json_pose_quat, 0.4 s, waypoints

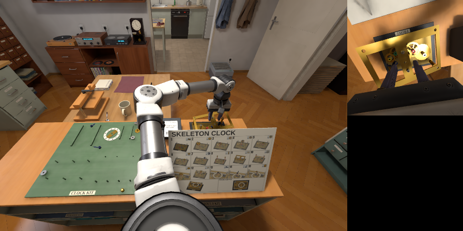R 759 -246 120, -1 0 -100, 0 100 0, 42. Base. Camera 251 -2 663, 70 -2 -71, -3 -100 0
{"arm": {"position": [0.759, -0.246, 0.120], "rotation": [0.003, -0.001, -1.000, 0.000], "gripper": 0.042}, "base": [0.000, 0.000, 0.000]}

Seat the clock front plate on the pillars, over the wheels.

{"arm": {"position": [0.759, -0.243, 0.119], "rotation": [0.004, 0.005, -0.998, 0.066]}}
